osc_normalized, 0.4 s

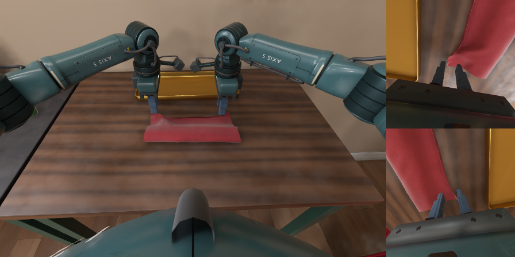R 551 -90 47, 0 0 -100, 100 2 0, 30. L 554 122 48, 0 1 -100, -100 -4 0, 25. Base. Head 0 48. Camera 109 0 436, 67 0 -74, 0 -100 0

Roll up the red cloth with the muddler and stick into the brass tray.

[-0.338, -0.114, 0.082, 0.000, 0.000, 0.000, -0.42, -0.368, 0.090, 0.080, 0.001, 0.013, -0.001, -0.42, 0.000, 0.000, 0.000, 0.000, 0.000]
